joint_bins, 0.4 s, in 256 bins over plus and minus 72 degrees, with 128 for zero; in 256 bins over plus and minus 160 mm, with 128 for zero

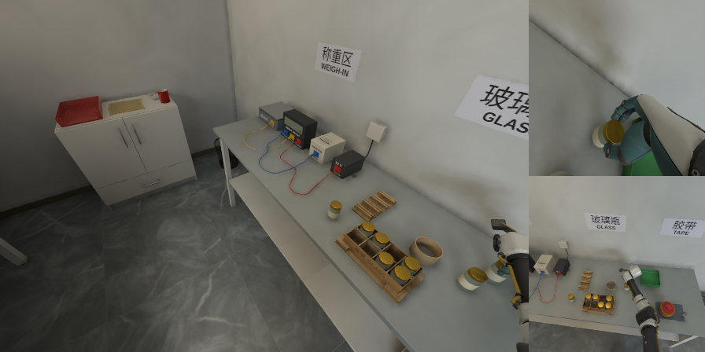R joints 29 45 50 19 -54 34, 460 -700 73, 0 0 -100, 59 -81 0, 42, tips 15 17 124, 24 74 125, 6 74 125, -10 40 66, -21 39 60. Torso joints 374. Base. Camera 87 0 705, 76 6 -65, 7 -100 -1

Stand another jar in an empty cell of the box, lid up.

128 128 128 128 128 128 66 128 133 127 127 126 127 128 126 127 128 128 126 128 128 127 128 128 128 128
